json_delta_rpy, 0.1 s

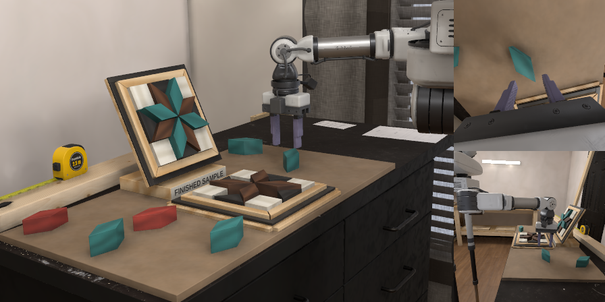R 684 -203 90, -1 -1 -100, -100 6 1, 52. Base. Camera -95 1076 460, 58 -77 -25, -80 -59 -4

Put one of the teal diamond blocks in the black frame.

{"arm": {"position": {"x": 1.6, "y": -8.3, "z": -2.6}, "rotation": {"roll": 0.0, "pitch": -0.2, "yaw": -0.4}}}
